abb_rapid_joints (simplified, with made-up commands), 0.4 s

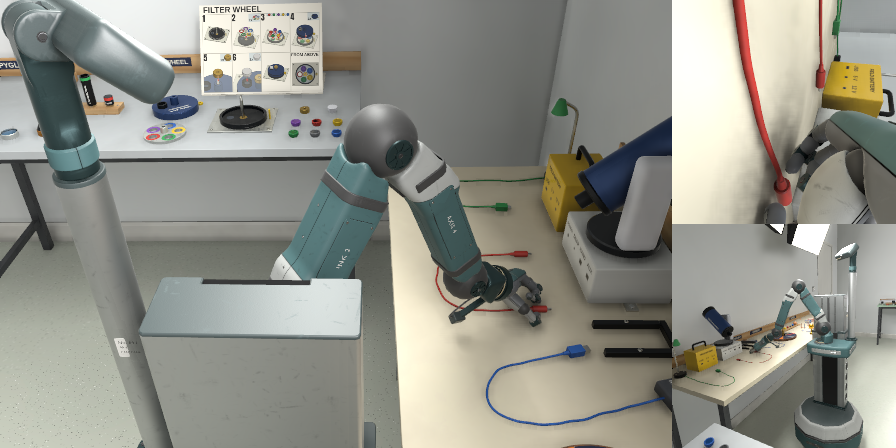R joints 59 22 134 -35 -63, 313 -457 1, -18 -74 -65, 97 -23 0, 20, tips 16 22 106, 17 71 108, 6 44 74. Torso joints 478. Base. Camera -598 -133 843, 82 6 -57, 5 -100 -3
MoveAbsJ [58.5,22.4,134.4,-35.2,-62.6], v10, fine, tool0;
g_MoveTo 20.1;
Set_thumb [16.1,22.5,106.3];
Set_index [16.8,71.4,107.6];
Set_middle [6.1,43.7,74.4];
Set_torso [477.8];
Set_base [0.0,0.0,0.0];

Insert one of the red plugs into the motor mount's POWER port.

MoveAbsJ [58.5,22.5,134.4,-35.2,-62.6], v10, fine, tool0;
g_MoveTo 11.7;
Set_thumb [17.3,27.1,106.1];
Set_index [17.9,64.3,107.9];
Set_middle [6.1,43.7,74.5];
